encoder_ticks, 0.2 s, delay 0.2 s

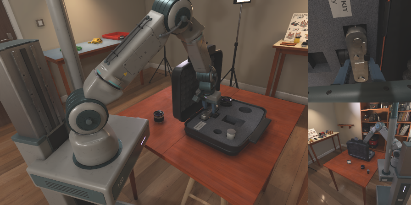R joints -40 46 16 101 -25 19 9, 406 473 815, 13 26 -96, -90 44 0, 36. Torso joints 506. Base. Camera 420 -395 1342, -30 82 -49, 95 30 -7
1588,2574,2236,3198,1763,2264,2149,36,506,0,0,2048

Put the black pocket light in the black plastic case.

1593,2564,2241,3200,1766,2273,2145,50,506,0,0,2048
